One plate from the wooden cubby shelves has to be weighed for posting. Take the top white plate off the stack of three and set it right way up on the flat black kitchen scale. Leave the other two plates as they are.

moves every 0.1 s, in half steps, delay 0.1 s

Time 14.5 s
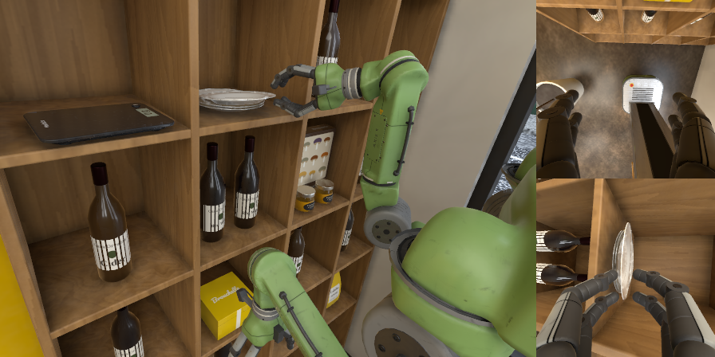C527 R508539432417528548476404514020t518482647i518518647m482518646r482482647e574597397 L508670362500600500576500565126t518574647i518426647m482426647r482574647e556632306

hold
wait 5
R480510504497500497500
R459520513496500493500
R453522517497500491500
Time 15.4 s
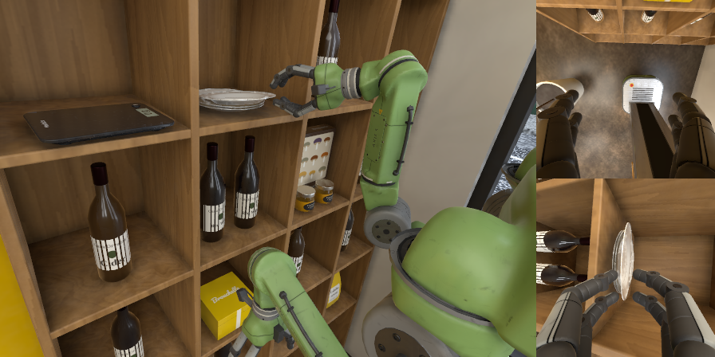C527 R505540433417530547474405515020t518482647i518518647m482518646r482482647e572596397 L509670362500600500576500565126t518574647i518426647m482426647r482574647e556632307

R464520516496500493500
R477516514
R487510509
hold
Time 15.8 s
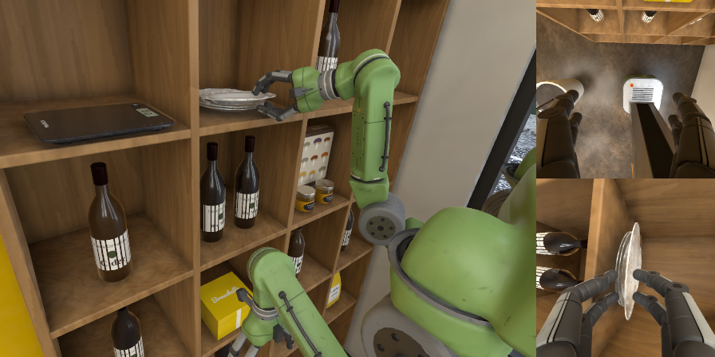C527 R498545436419535547470406517020t518482647i518518647m482518646r482482647e570596398 L508670362500600500576500565126t518574647i518426647m482426647r482574647e556632306

hold
R504498499
hold
R502500501
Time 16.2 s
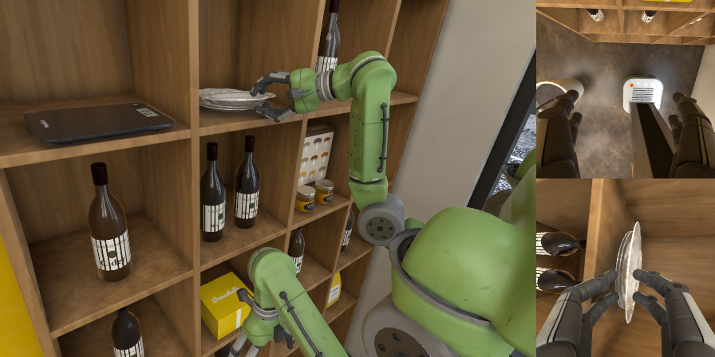C527 R497545436419534547470406517020t518482647i518518647m482518646r482482647e570596398 L509670362500600500576500565126t518574647i518426647m482426647r482574647e556632306

hold
hold
R504500499
hold
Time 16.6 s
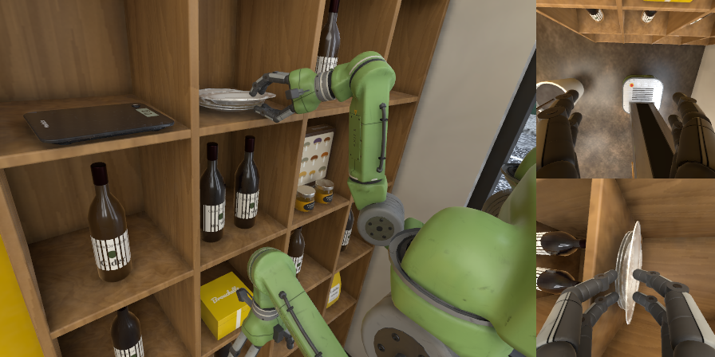C527 R497545437419535547470406517020t518482647i518518647m482518646r482482647e570596398 L508670362500600500576500565126t518574647i518426647m482426647r482574647e556632306

hold
hold
Rt500505500i500494500m500496501r500507500
hold
Rt500505500i500494500m500495500r500507499
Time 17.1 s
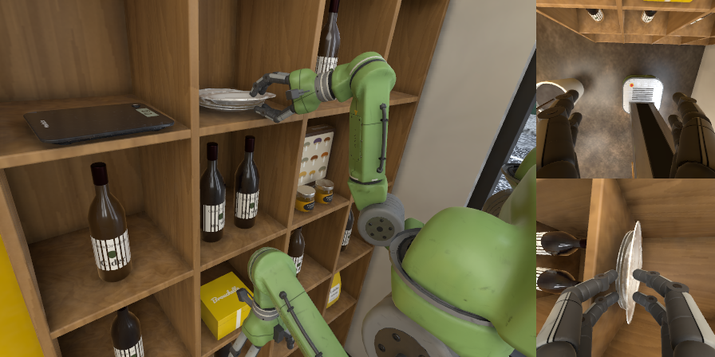C527 R497545437419535547470406517015t518484647i518516647m482516647r482485647e570597398 L508670362500600500576500565126t518574647i518426647m482426647r482574647e556632306

Rt500505500i500494500m500494500r500507499
Rt500505500i500494500m500494500r500506500
Rt500505500i500494500m500494500r500506500
Rt500505500i500499499m500494499r500500499
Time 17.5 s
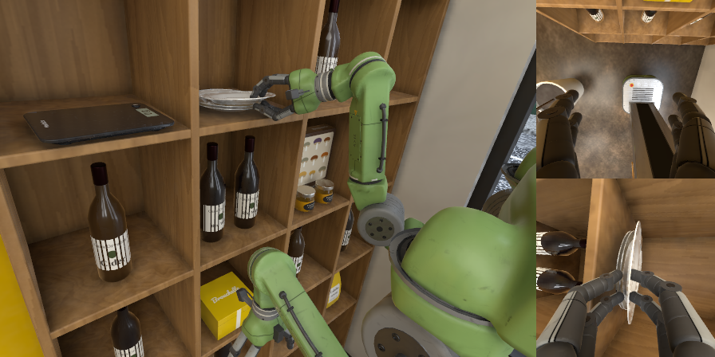C527 R497545437419535547470406517003t518491647i518510648m482510647r482490648e570596398 L508670362500600500576500565126t518574647i518426647m482426647r482574647e556632306

Rt500503499i500493497m500495498r500507497
R502496499t500510494i500481490m500484491r500520490
R502492499t500519488i500467480m500472482r500533480
R504486499t500525484i500461473m500465475r500539473
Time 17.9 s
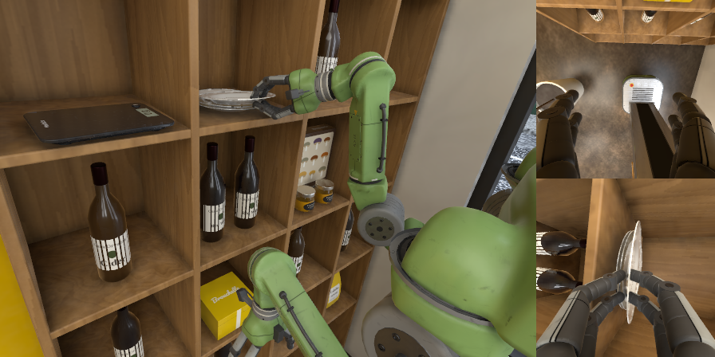C527 R497545437419535547470406517000t518494646i518508647m482506646r482492647e570596398 L508670362500600500576500565126t518574647i518426647m482426647r482574647e556632306

R505482497t500524485
R505476497501500502500t500523485i500463474
R505472497504500507500
R507468498507500511500
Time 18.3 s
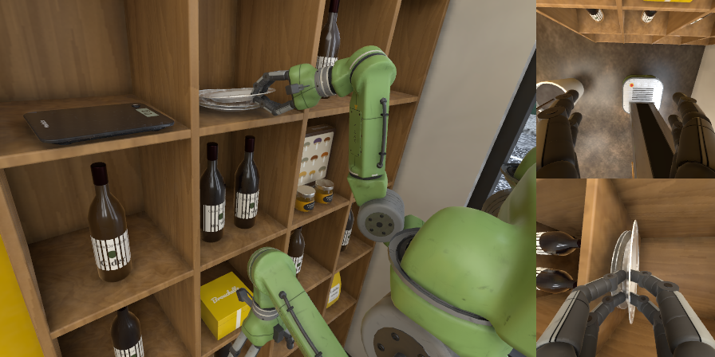C527 R497541437419534547470406517000t518495645i518507646m482506646r482493646e570593399 L508670362500600500576500565126t518574647i518426647m482426647r482574647e556632306

R507466498509500513500
R505472497507500512500
R505484497
hold
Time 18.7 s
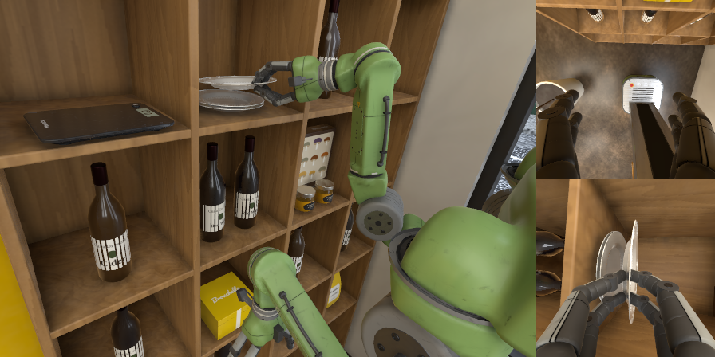C527 R497536437416526548477404513000t518495645i518507646m482506646r482493646e569593399 L508670362500600500576500565126t518574647i518426647m482426647r482574647e556632306

hold
hold
hold
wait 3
R536488465504488507500
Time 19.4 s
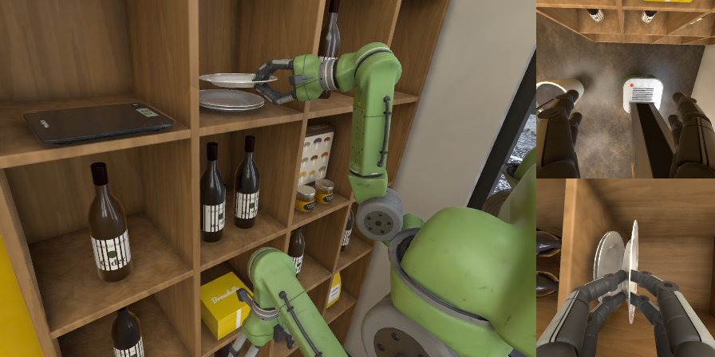C527 R497536437416526548477403513000t518495645i518507646m482506646r482493646e569593399 L508670362500600500576500565126t518574647i518426647m482426647r482574647e556632306

R566480432507478512500
R580474415506472514500
R571476410505470512500
R552476403503472511500
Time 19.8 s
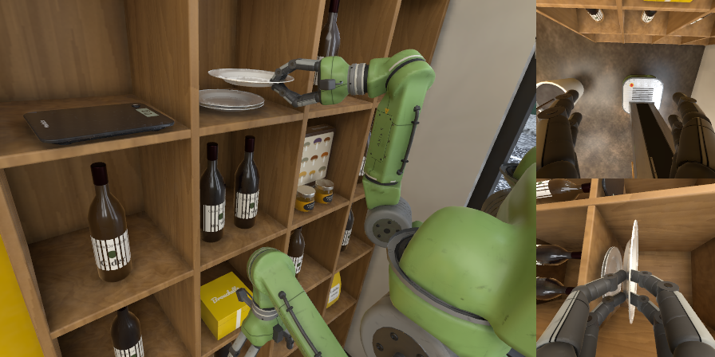C527 R510531420407517533484401506000t518495645i518507646m482506646r482493646e576597396 L508670362500600500576500565126t518574647i518426647m482426647r482574647e556632306

R528478398503472509500
R499482393502476507500
R478484393501482502500e467492442 Le499498502
R461486394499488502500e456490431
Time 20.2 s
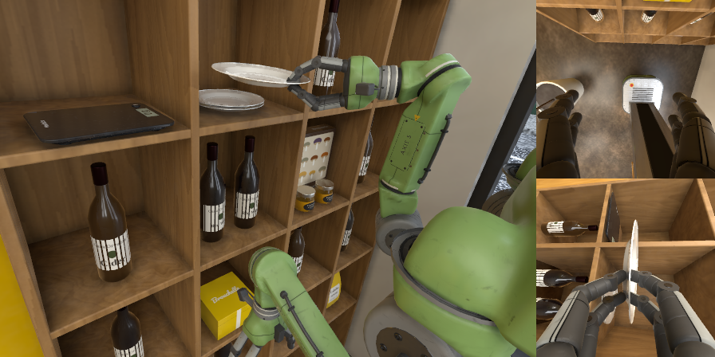C527 R511528399402513518488401502000t518495645i518507646m482506646r482493646e575597387 L509670362500600500576500565126t518574647i518426647m482426647r482574647e556632307

R449488399499492502500e460490423
R438490406e464492425
R431490417501498502500e466492431
R421492430501500502500e467492442 Le499506502
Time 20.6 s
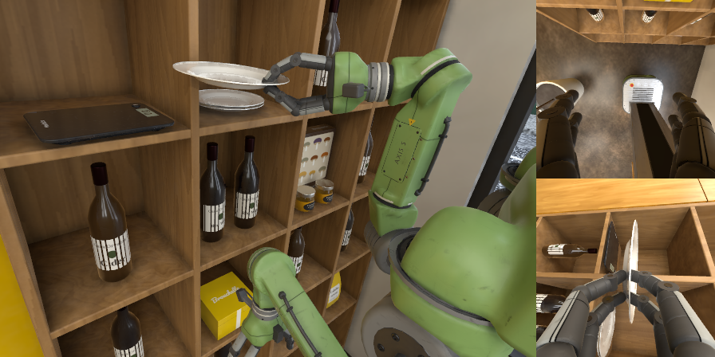C527 R497526379402513514487401502000t518495645i518507646m482506646r482493646e567594371 L508670362500600500576500565126t518574647i518426647m482426647r482574647e556631306

R410492444501502502500e466490454
R401496460501506502500
R398496472501508504500
R397498488501512504500
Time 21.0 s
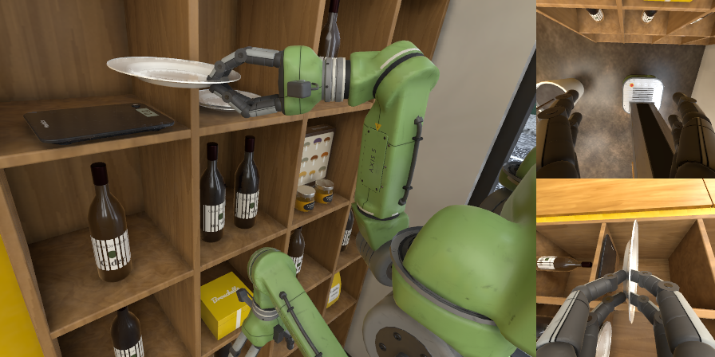C527 R476525370403513518487401502000t518495645i518507646m482506646r482493646e560590362 L508670362500600500576500565126t518574647i518426647m482426647r482574647e556632307

R396496505499516504500
R399496524499518504500
R410496536501520504500
R447498530t500522486m500465474r500537474
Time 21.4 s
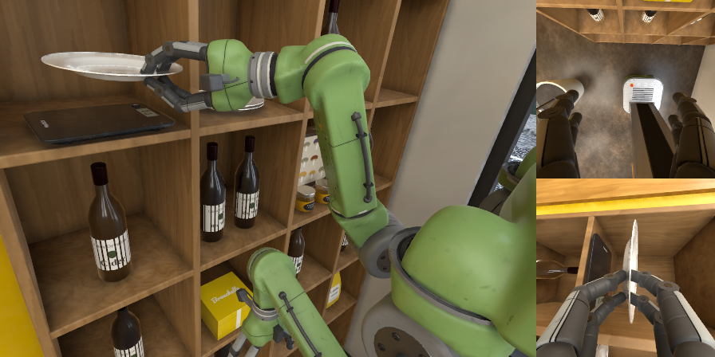C527 R454525373406513530487401504000t518495645i518507646m482506646r482493646e553582362 L508670362500600500576500565126t518574647i518426647m482426647r482574647e556632307

R485498514
hold
hold
hold
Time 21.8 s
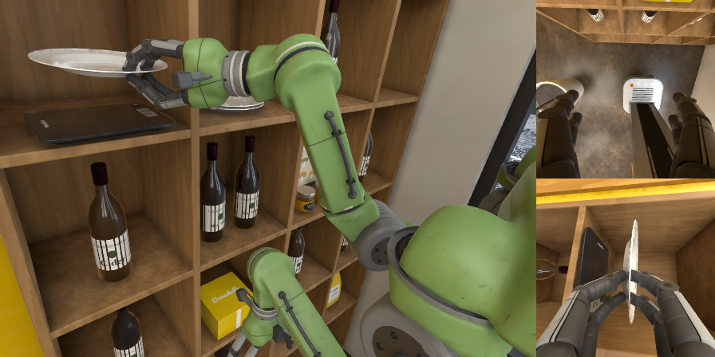C527 R452525375406512532488401504000t519495645i518507646m482506646r482493646e553582362 L508670362500600500576500565126t518574647i518426647m482426647r482574647e556632306

hold
hold
R501498502
hold
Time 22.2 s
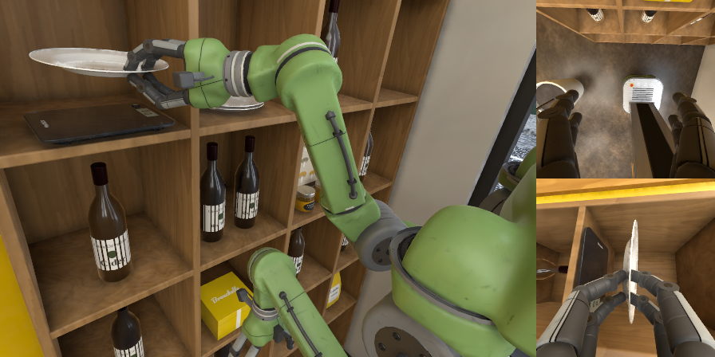C527 R451525375406512532488401504000t519495645i518507646m482506646r482493646e553582362 L508670362500600500576500565126t518574647i518426647m482426647r482574647e556632307

hold
R508496500
hold
hold
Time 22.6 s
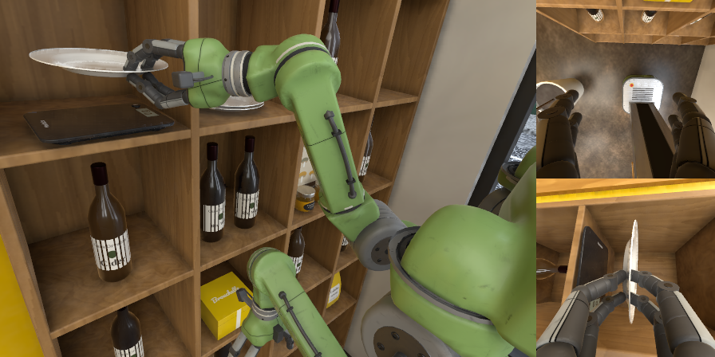C527 R452525375406512532488401504000t519495645i518507646m482506646r482493646e553582362 L508670362500600500576500565126t518574647i518426647m482426647r482574647e556632307

hold
hold
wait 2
R477510508496504493500
R449526518493506483500
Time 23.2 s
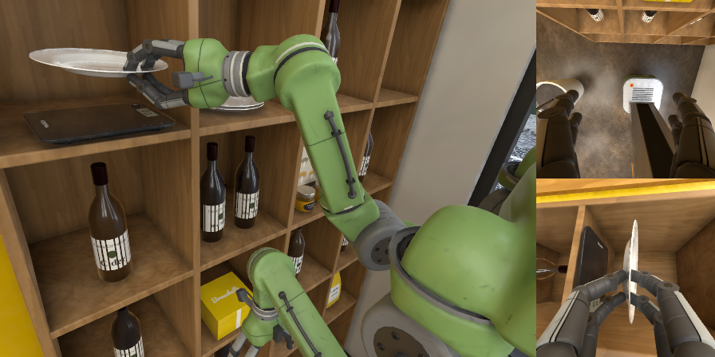C527 R451526375406513532488401504000t519495645i518507646m482506645r482493646e552580363 L508670362500600500576500565126t518574647i518426647m482426647r482574647e556632307

R441534530492506477500
R445534536491506474500
R454536536489504474500
R464538529488502476500
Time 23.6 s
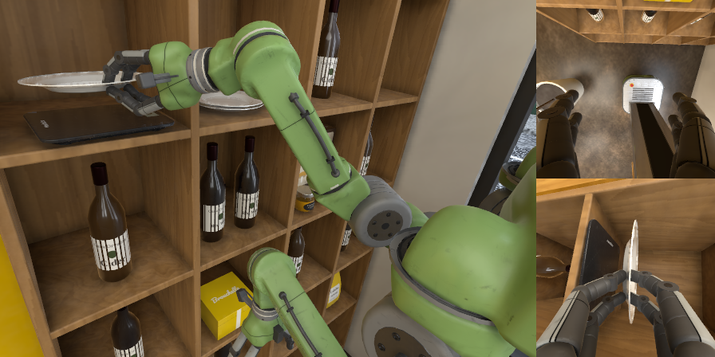C527 R438534382412532535470405511000t519495645i518507646m482506645r482493646e549565367 L508670362500600500576500565126t518574647i518426647m482426647r482574647e556632307

R484530518494500486500
R500518506
R506508500500500500500
hold
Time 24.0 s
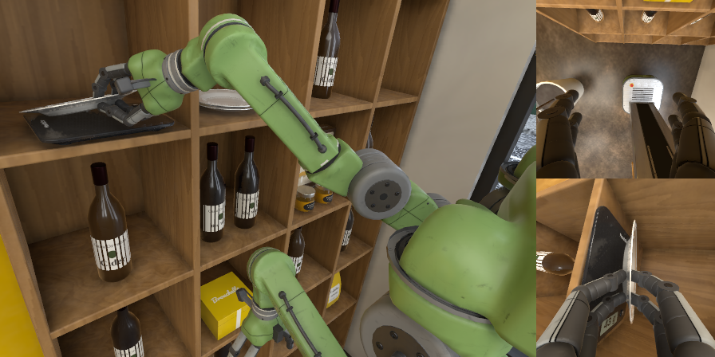C527 R434540385415541534462409515000t519495645i518507646m482506645r482493646e548561369 L508670362500600500576500565126t518574647i518426647m482426647r482574647e556632306

hold
hold
R504498501500500500500t500517491i500470482m500472482r500529483
R504498499t500506497i500489495m500489495r500511495
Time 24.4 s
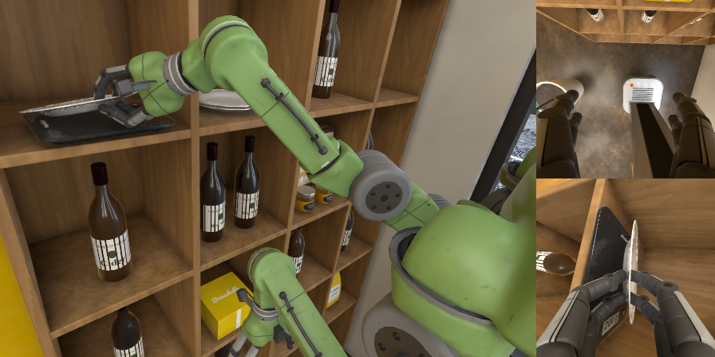C527 R434541385416542534461409515000t519495645i518507646m482506645r482493646e548561369 L508670362500600500576500565126t518574647i518426647m482426647r482574647e556632307

Rt500499500i500501500m500501500r500499500
Rt500499500i500501500m500501500
Rt500499500i500502500m500502500r500499500
Rt500498499i500502499m500502499r500499499
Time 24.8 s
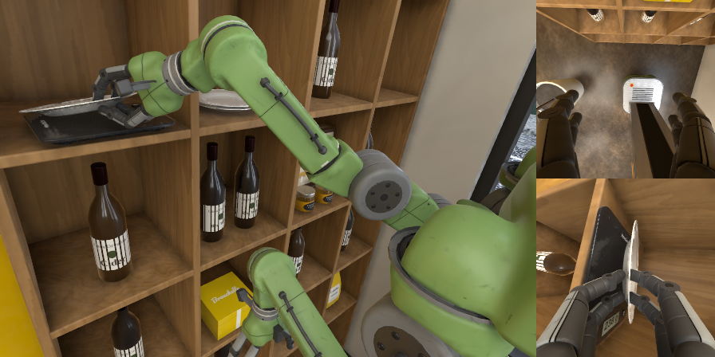C527 R434541385416542534461409515001t519493646i518510647m482508646r482490647e548561369 L508670362500600500576500565126t518574647i518426647m482426647r482574647e556632307

Rt500494500i500506500m500506500r500495500
Rt500489500i500508499m500509500r500492499
Rt500492501i500507500m500508501r500492499
Rt500494501i500504500r500494499
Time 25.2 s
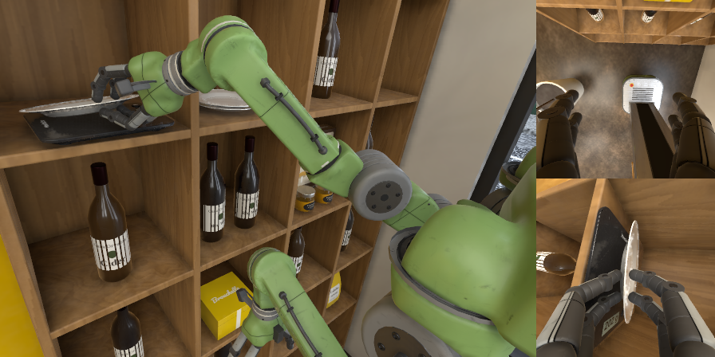C527 R434541385416542534461409515015t519484646i518515646m482514646r482483647e548561369 L508670362500600500576500565126t518574647i518426647m482426647r482574647e556632307

Rt500497501
R509494498499500498500t500499500i500499500m500499500
R511492497497500495500t500505498i500493498m500493498r500508498
R514494496498500493500t500511496i500487495m500487495r500516495
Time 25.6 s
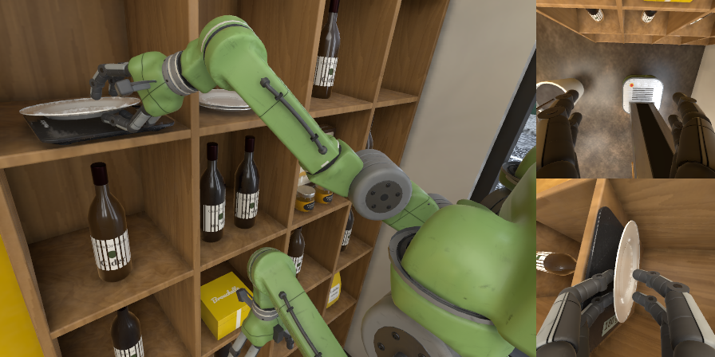C527 R434540385416543534460410516022t519480647i518517646m482517646r482477646e549559369 L508670362500600500576500565126t518574647i518426647m482426647r482574647e556632307

R518502495498500493500t500515495i500481492m500481492r500522492
R518504495498500493500t500509497i500488495m500488495r500516495
R521504494497500495500t500503499i500496499m500496499r500506498
R523500492t500500501i500501501m500500501r500502500
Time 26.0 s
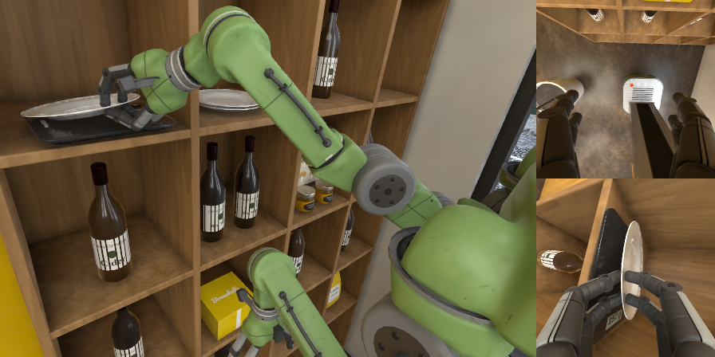C527 R436541384418548533456412517000t519490643i518505642m482505642r482490643e549558368 L508670362500600500576500565126t518574647i518426647m482426647r482574647e556632307

R526500491t500498501i500503502m500502502r500499501
R530498490t500498501i500504502m500504502r500498501
R536494486501500502500t500499501i500503502m500503502r500499501
R550482479506500514500i500503502m500503502r500499501
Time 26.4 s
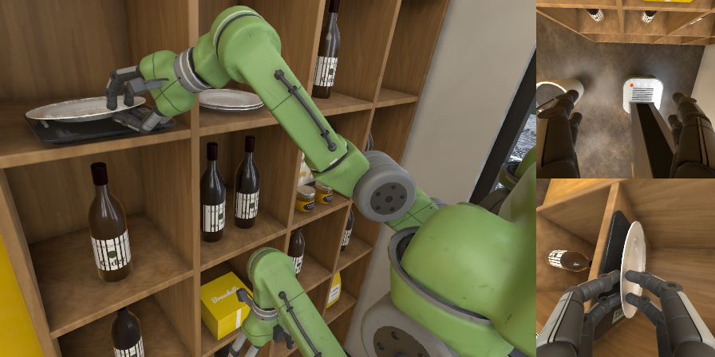C527 R441541382418548533456412518005t519488645i518508644m482508644r482487645e551563367 L508670362500600500576500565126t518574647i518426647m482426647r482574647e556632307

R564472475510500524500t500499501m500502501
R566476476512502529500t500494501i500508501m500509501r500496501
R561478478512502529500i500508501m500508501
R554482479512500529500t500496501
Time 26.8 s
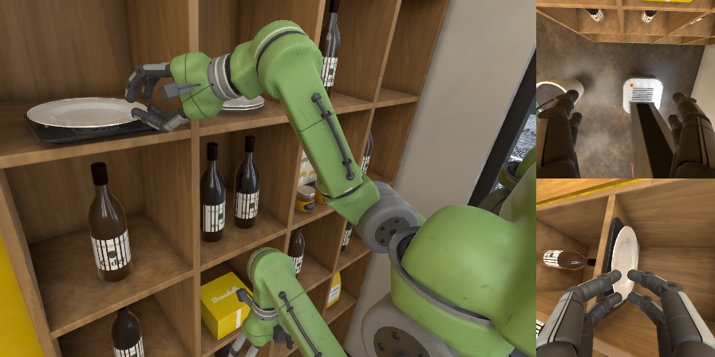C527 R453536377412531535471405511013t519484646i518513646m482513646r482485646e555580362 L508670362500600500576500565126t518574647i518426647m482426647r482574647e556632307

R549484481512500529500
R533492489507502519500
hold
hold
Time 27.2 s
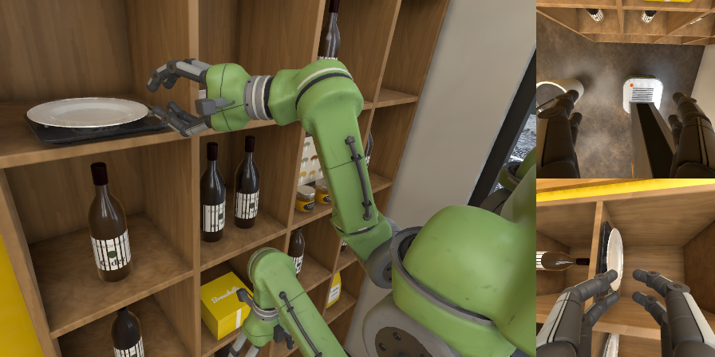C527 R461533374408514537487401506020t519482647i518518646m482517646r482483646e558590360 L508670362500600500576500565126t518574647i518426647m482426647r482574647e555632307

R502498501502500501500
hold
R504498499
hold
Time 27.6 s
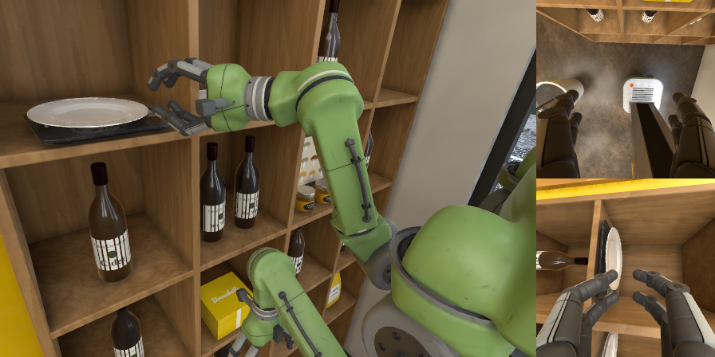C527 R460533374408514537487401505020t519482647i518518646m482517646r482483646e558590360 L508670362500600500576500565126t518574647i518426647m482426647r482574647e556632307

hold
hold
R505498497
hold
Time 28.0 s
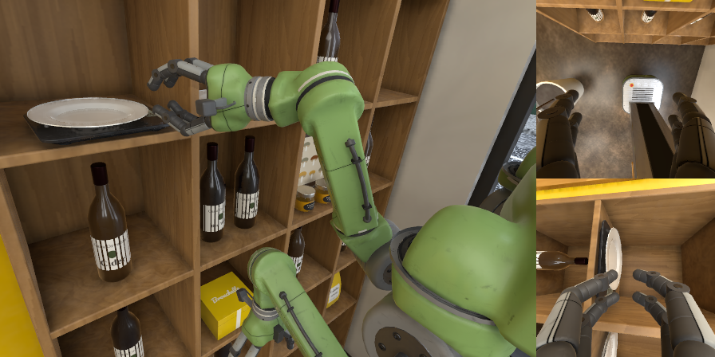C527 R460533374408514537487401505020t519482647i518518646m482517646r482483646e558590360 L508670362500600500576500565126t518574647i518426647m482426647r482574647e556632307

hold
hold
hold
hold
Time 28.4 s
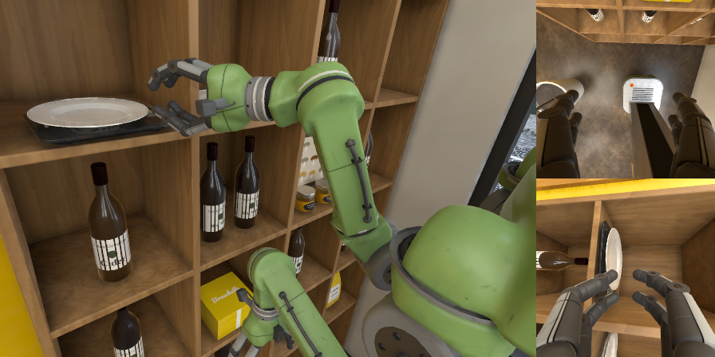C527 R460533374408514537487401505020t519482647i518518646m482517646r482483646e558590360 L508670362500600500576500565126t518574647i518426647m482426647r482574647e556632307

done
